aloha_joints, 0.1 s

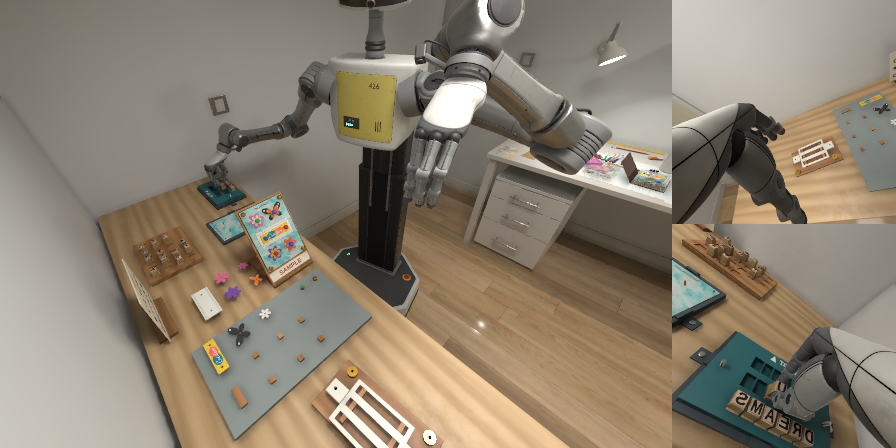R joints -30 40 26 119 41 -63 13, 341 -633 59, 2 0 -100, 95 -32 2, 3, tips 16 36 134, 18 62 135, 7 48 68, -11 46 60. L joints 55 71 -15 121 73 -103 50, 593 356 474, 0 0 -100, -100 0 0, 104, tips 9 10 133, 25 -112 135, 7 -113 135, -11 -113 131. Torso joints 797. Base. Camera 1015 451 712, -65 -43 -63, -52 85 -4
[0.955, 1.240, -0.261, 2.120, 1.273, -1.792, 0.874, 1.00, 0.009, 0.010, 0.133, 0.025, -0.112, 0.135, 0.007, -0.113, 0.135, -0.011, -0.113, 0.131, -0.515, 0.700, 0.457, 2.082, 0.717, -1.098, 0.230, 0.03, 0.016, 0.036, 0.134, 0.018, 0.062, 0.135, 0.007, 0.048, 0.068, -0.011, 0.046, 0.060, 0.797, 0.000, 0.000, 0.000]

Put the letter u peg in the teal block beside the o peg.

[0.955, 1.240, -0.261, 2.120, 1.273, -1.792, 0.874, 1.00, 0.009, 0.010, 0.133, 0.025, -0.112, 0.135, 0.007, -0.113, 0.135, -0.011, -0.113, 0.131, -0.509, 0.690, 0.453, 2.070, 0.702, -1.080, 0.225, 0.00, 0.017, 0.047, 0.131, 0.018, 0.052, 0.131, 0.007, 0.048, 0.068, -0.011, 0.046, 0.060, 0.797, 0.000, 0.000, 0.000]
